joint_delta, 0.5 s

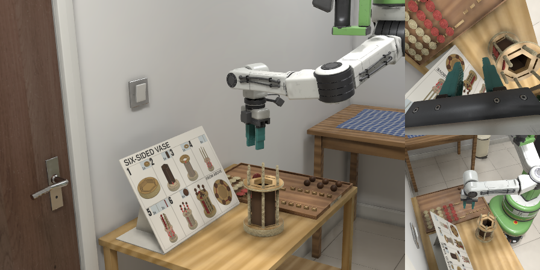R joints -82 78 96 104 -76 -87 -82, 710 202 237, 0 1 -100, -86 50 0, 38. Torso joints 547. Base. Camera 30 1780 774, 47 -84 -28, -88 -48 -3

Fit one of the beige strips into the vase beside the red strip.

R626424519479575505280500 B500500500
